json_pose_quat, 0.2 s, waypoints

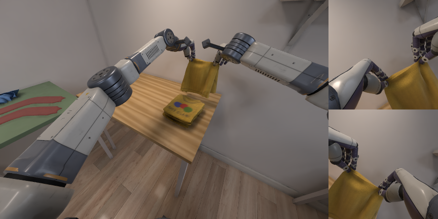R 766 -158 272, 56 6 -83, 81 -23 54, 1, tips 16 41 124, 22 54 127, 5 58 125, -12 49 121, -28 50 109. L 827 -38 274, 36 -42 -83, -72 44 -54, 0, tips 16 -38 124, 22 -53 126, 6 -54 126, -13 -47 122, -28 -49 109. Base. Head 9 40. Camera 134 14 454, 76 12 -64, 16 -99 0
{"right": {"position": [0.766, -0.158, 0.272], "rotation": [0.162, 0.744, 0.600, 0.247], "gripper": 0.001, "thumb": [0.016, 0.041, 0.124], "index": [0.022, 0.054, 0.127], "middle": [0.005, 0.058, 0.125], "ring": [-0.012, 0.049, 0.121], "little": [-0.028, 0.050, 0.109]}, "left": {"position": [0.827, -0.038, 0.274], "rotation": [0.064, -0.445, 0.847, -0.284], "gripper": 0.000, "thumb": [0.016, -0.038, 0.124], "index": [0.022, -0.053, 0.126], "middle": [0.006, -0.054, 0.126], "ring": [-0.013, -0.047, 0.122], "little": [-0.028, -0.049, 0.109]}, "base": [0.000, 0.000, 0.000], "head": [0.160, 0.700]}

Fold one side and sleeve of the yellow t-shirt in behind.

{"right": {"position": [0.767, -0.159, 0.258], "rotation": [0.162, 0.741, 0.602, 0.251], "gripper": 0.000, "thumb": [0.020, 0.078, 0.103], "index": [0.018, 0.027, 0.114], "middle": [0.005, 0.049, 0.121], "ring": [-0.012, 0.049, 0.122], "little": [-0.028, 0.051, 0.109]}, "left": {"position": [0.829, -0.038, 0.260], "rotation": [0.066, -0.445, 0.846, -0.287], "thumb": [0.021, -0.075, 0.104], "index": [0.019, -0.029, 0.115], "middle": [0.005, -0.042, 0.120], "little": [-0.027, -0.049, 0.109]}}
